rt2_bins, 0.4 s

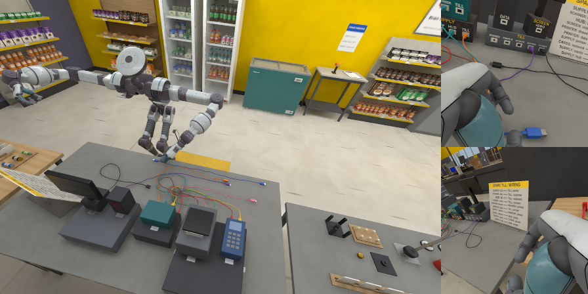R 563 -557 307, -21 73 -65, 96 27 0, 10, tips 24 36 133, 26 80 135, 9 54 92. L 624 390 43, 8 -71 -70, -99 -11 1, 16, tips 24 -33 133, 26 -83 135, 9 -54 93. Base. Camera 1447 922 1013, -74 -8 -67, -19 98 9

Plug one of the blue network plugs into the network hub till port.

0 128 128 128 128 128 128 233 128 128 128 128 128 128 128 128 128 132 99 111 128 128 126 222 128 128 128 128 128 128 128 128 128 128 128 128
